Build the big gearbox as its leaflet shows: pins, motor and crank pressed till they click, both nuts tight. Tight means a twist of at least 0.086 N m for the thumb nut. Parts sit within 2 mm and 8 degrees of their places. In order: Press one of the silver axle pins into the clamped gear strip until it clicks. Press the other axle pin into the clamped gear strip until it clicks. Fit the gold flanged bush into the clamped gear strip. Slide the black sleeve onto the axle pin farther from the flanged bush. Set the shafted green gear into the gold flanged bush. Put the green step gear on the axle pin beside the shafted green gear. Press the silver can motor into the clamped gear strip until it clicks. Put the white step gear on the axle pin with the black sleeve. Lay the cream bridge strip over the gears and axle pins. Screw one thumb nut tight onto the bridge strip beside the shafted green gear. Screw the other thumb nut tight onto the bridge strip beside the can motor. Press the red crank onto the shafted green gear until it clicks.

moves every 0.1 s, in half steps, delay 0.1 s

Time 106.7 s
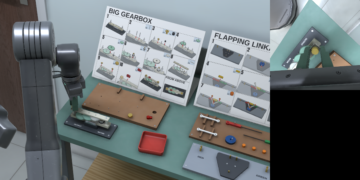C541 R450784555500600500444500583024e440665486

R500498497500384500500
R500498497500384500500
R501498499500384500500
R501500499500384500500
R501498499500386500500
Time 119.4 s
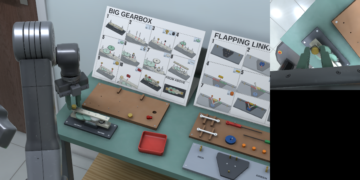C541 R449785555500600500575500566024e440665486

R500498497500384500500
R501498499500384500500
R501498499500384500500
R501500499500384500500
R500500497500384500500
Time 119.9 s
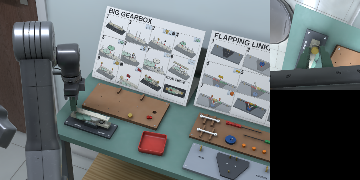C541 R450784555500600500486500599024e440665486

R500498497500384500500
R500498497500384500500
R501498499500384500500
R501498499500384500500
R501498499500384500500
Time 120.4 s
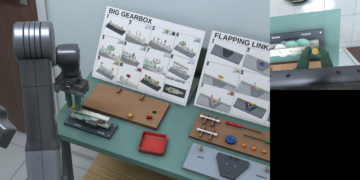C541 R450784555500600500402500520024e440665486

R500500497500384500500
R500500497500384500500
R499498499500384500500
R500498500500384500500
R501498499500384500500
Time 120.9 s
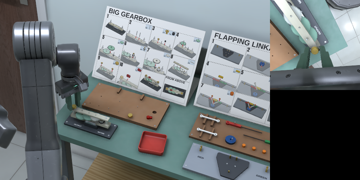C541 R449784555500600500438500421024e440665486

R501498499500384500500
R500498497500384500500
R500500497500384500500
R500500497500384500500
R501498499500384500500
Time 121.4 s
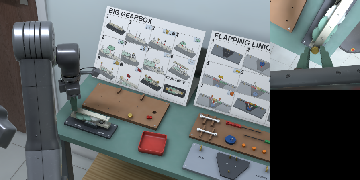C541 R449785555500600499543499410024e440665486

R501498499501384501500
R501498499501384501500
R500500497500394500476
R500500497500434500500
hold
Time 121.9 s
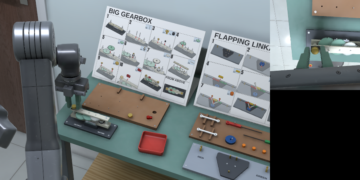C541 R449785555500600500598500482024e440665486

R501498499500496500500
hold
hold
R501498499501510499500
R501498499501550499500
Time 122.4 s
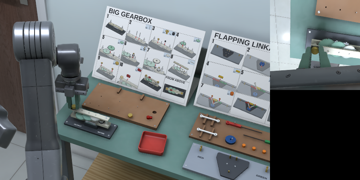C541 R450785555500600500598500481017e440665486

R501498499500592500500
R501498499500612500500
R501498499500616500500
R501498499500616500500
R501498499500616500500
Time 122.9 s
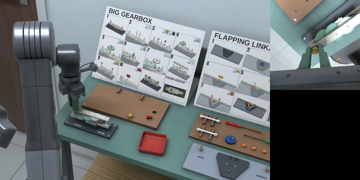C541 R449785555500600500537500407017e440665486

R501498499500616500500
R501498499500616500500
R500498497500616500500
R500498497500616500500
R500498497500616500500
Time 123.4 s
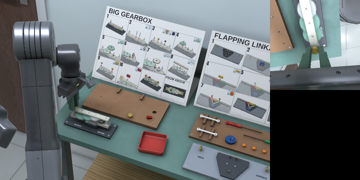C541 R450785555500600500433500426017e440665486

R500498497500616500500
R500496497500616500500
R500496497500616500500
R500496497500616500500
R500496497500616500500
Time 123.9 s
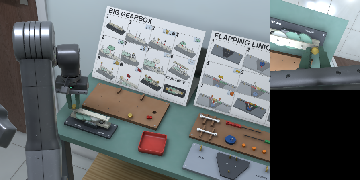C541 R450785555500600500404500527017e440665486

R500496497500616500500
R500496497500616500500
R500496497500616500500
R500496497500616500500
R500496497500616500500
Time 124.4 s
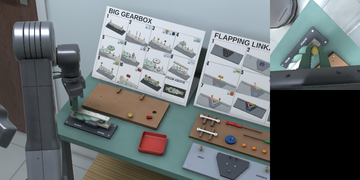C541 R450785555500600500481500598017e440665486

R500496497500616500500
R500496497500616500500
R500496497500616500500
R499496499500616500500
R499496499500608500500
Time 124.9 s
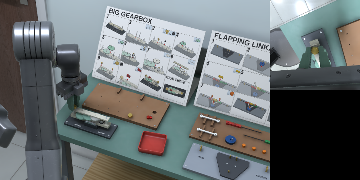C541 R450785555500600500580500560017e440665486

R499496499500566500500
R500496497500522500500
hold
hold
R500496497501500501510
R499496499501500501507
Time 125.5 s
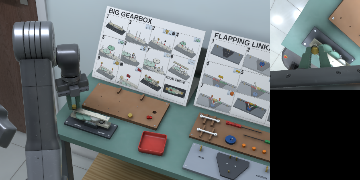C541 R450785555500600500594500534017e440665486

R499496499500500500500
hold
hold
hold
R501500499500474500500
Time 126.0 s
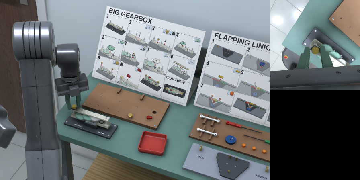C541 R449784555500600500594500534024e440665486

R501498499500426500500
R501498499500396500500
R500498497500386500500
R500498497500384500500
R501498499500386500500
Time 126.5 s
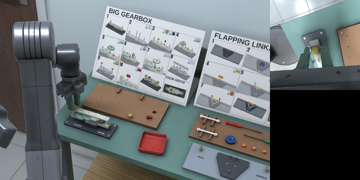C541 R449784555500600500550500587024e440665486

R501498499500386500500
R500498497500386500500
R500498497500386500500
R501498499500384500500
R501498499500384500500
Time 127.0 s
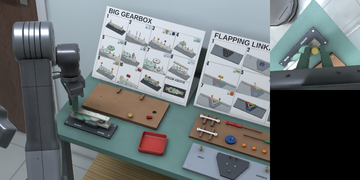C541 R449784555500600500437500578024e440665485

R500500497500386500500
R500498497500386500500
R501498499500384500500
R501498499500384500500
R500500497500386500500
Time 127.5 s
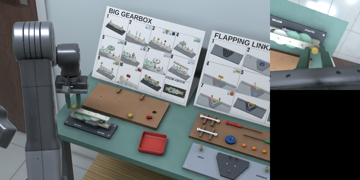C541 R450784555500600500402500479024e440665485

R500498497500412500494
R501498499501458499500
hold
R500498497500500500494
hold
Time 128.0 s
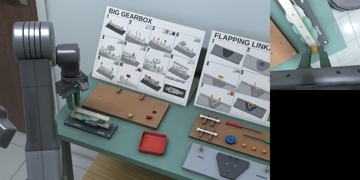C541 R450784555500600500426500433018e440665485

R500498497500500500494
R500498497500526500500
R500498497500570500500
R500498497500600500500
R500498497500608500500
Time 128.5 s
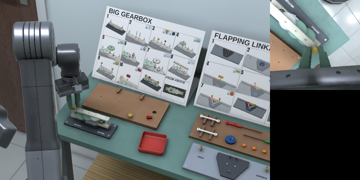C541 R450784555500600500404500473017e440665485

R500498497500610500500
R500498497500610500500
R500498497500608500500
R500498497500610500500
R501498499500610500500
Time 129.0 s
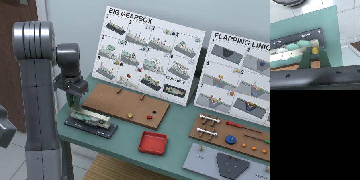C541 R450784555500600500421500562017e440665485

R501498499500610500500
R500498497500610500500
R500498497500610500500
R500498497501610499500
R501498499501612499500
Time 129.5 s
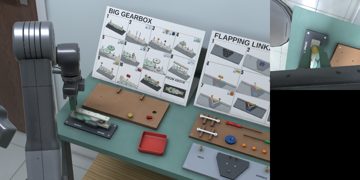C541 R450784555500600500525500597018e440665486

R500498497501610501500
R500498497501610501500
R500498497500586500500
R500498497500542500500
hold
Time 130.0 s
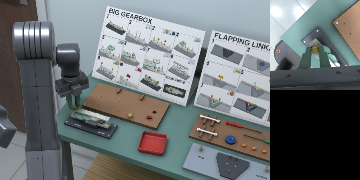C541 R450784555500600500587500549017e440665485

hold
R500500497500516500500
R500500497500530500500
R500500497500522500500
hold
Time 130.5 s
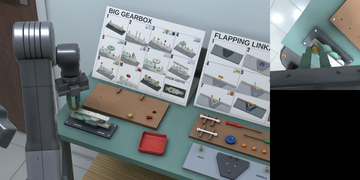C541 R450784555500600500593500536017e440664485

hold
R500498497500500500510
R500498497500500500509
hold
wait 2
R500500500
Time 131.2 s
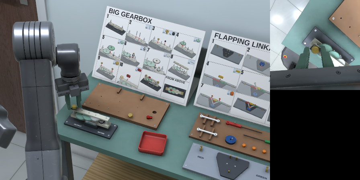C541 R449784555500600500593500536026e440664485

hold
hold
hold
R504478498500496500500
R510460498500486500500
R531466499500454500500
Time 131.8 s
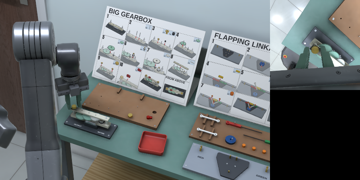C541 R450781555500600500592500538026e440663483

R552480499500422500500
R564490502500406500500
R564494502500402500504
R562498500500402500500
R562500500500404500500
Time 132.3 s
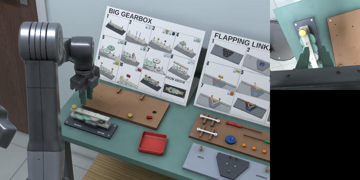C541 R465777556500600500539500592026e447664483

R565502500499404499500
R564504502499402499500
R562506500500402500500
R562510500500402500500
R564512502501402499500
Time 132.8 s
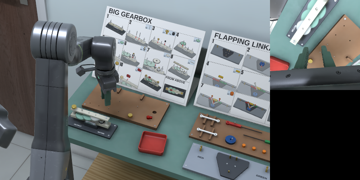C541 R482779556500600499449500586030e454666488

R562516500501402499500
R562524500500404500500
R558532502500410500500
R541540500500432500500
R523538499501460499500
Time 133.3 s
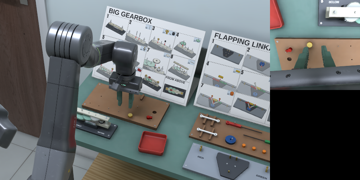C541 R499786557499600500401499516030e463671494

R510522498501482499500
hold
hold
hold
hold
hold
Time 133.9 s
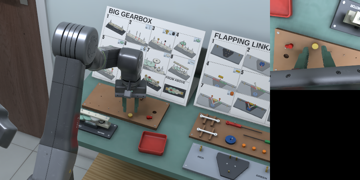C541 R501790557500600500400500504030e464673496

R500518500
R500536500
R500534500
R499522499
R499510499
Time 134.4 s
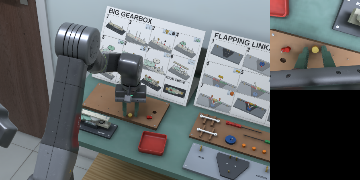C541 R501797558500600500400500504030e465675500

R499504499
hold
hold
R500498497500500500470
hold
hold
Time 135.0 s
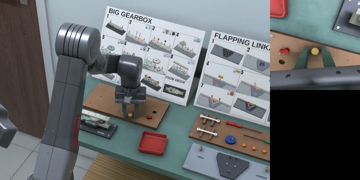C541 R501798558500600500400500504022e465676500

hold
hold
hold
R499478499500496500500
R496456496500488500500
R487444491500458500500
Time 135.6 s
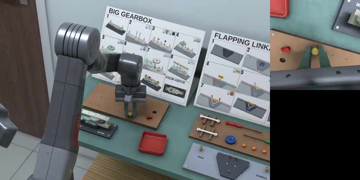C541 R501793557500600500400500499017e464673497

R480442484500426500500
R474454481500410500500
R472468480500404500500
R472478480499404499500
R472484480500404500500
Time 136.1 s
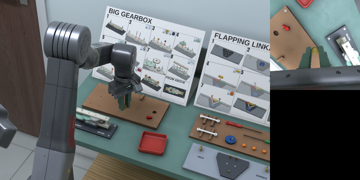C541 R495783553500600500426500432017e460668489

R474486481500404500500
R475490480500404500500
R474492478500404500500
R472492480500404500500
R472494480500402500500
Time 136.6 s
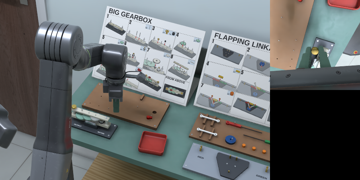C541 R487780548500600500518500402017e455663482

R474498478500402500500
R475500480500404500500
R475502483500410500500
R480508484499430501500
R487512488499454501500
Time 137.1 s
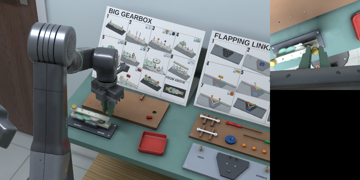C541 R481780543500600500583500444017e452662478

R494508495500476500500
hold
hold
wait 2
R499504499
R499508499
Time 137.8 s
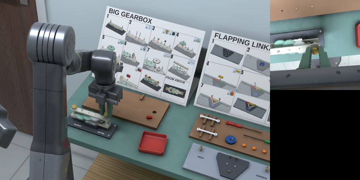C541 R480782542500600500591500458017e452662478

R500508497
R500506497
hold
hold
hold
R500504500
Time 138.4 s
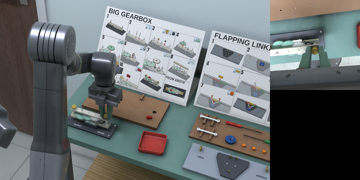C541 R480784542500600500591500458017e452662480

R501506499500506500500
R500504497500548500500
R500502497500594500500
R500502497500612500500
R500502497500616500500
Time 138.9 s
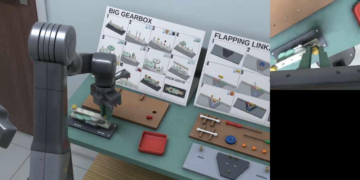C541 R480784542500600500553500415017e452662480

R499502499500618500500
R499502499501618499500
R499502499501618499500
R499502499500618500500
R500500497500616500500
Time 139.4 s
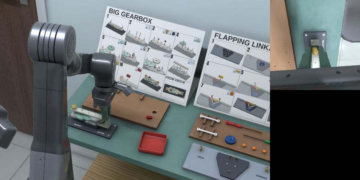C541 R480784542500600500457500410017e452662480

R500500497501616501500
R499500499501618501500
R499500499500616500500
R499500499500616500500
R499500499500616500500
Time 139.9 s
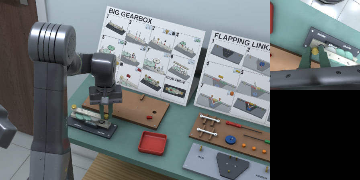C541 R480784542500600500400500510017e452662480

R499500499500616500500
R499500499500616500500
R499500499500616500500
R499500499500616500500
R499500499500616500500
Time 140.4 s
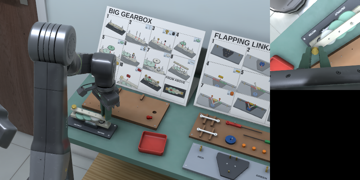C541 R480784542500600500465500594017e452662480

R499500499500616500500
R499500499500616500500
R499500499500616500500
R499500499500616500500
R499500499500616500500
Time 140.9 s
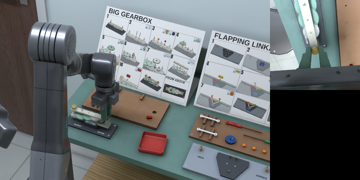C541 R480784542500600500568500573017e452662480

R499500499500616500500
R499500499500608500500
R499500499500566500500
R499500499500522500500
hold
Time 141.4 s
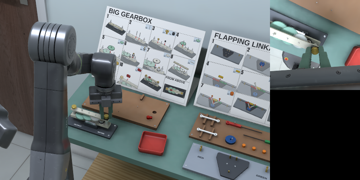C541 R480784542500600500600500508017e452662480

hold
R499500499500500500510
R499500499500500500507
hold
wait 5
R500498497500474500500
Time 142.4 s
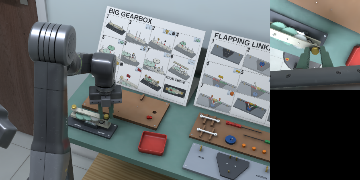C541 R479785542500600500600500508024e452662480

R500498497500426500500
R501498499500394500500
R501500499500386500500
R500500497500384500500
R499498499500384500500
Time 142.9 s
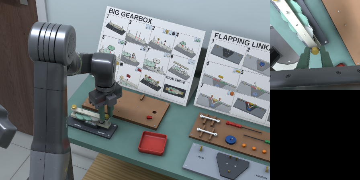C541 R480785542500600500563500578024e452662480

R499498499500384500500
R501500499500384500500
R501500499500384500500
R500498497500384500500
R499498499500384500500
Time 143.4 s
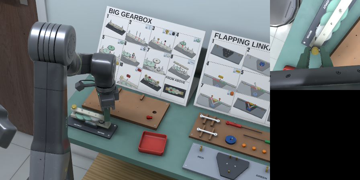C541 R480785542500600500458500591024e452662480

R499498499500384500500
R499500499500384500500
R500500497500384500500
R501498499499384499500
R501498499499384499500
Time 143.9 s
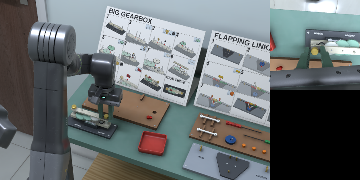C541 R480785542500600500400500503024e452662480

R499500499500384500500
R499500499500386500500
R500498497500386500500
R500498497500384500500
R501498499500384500500
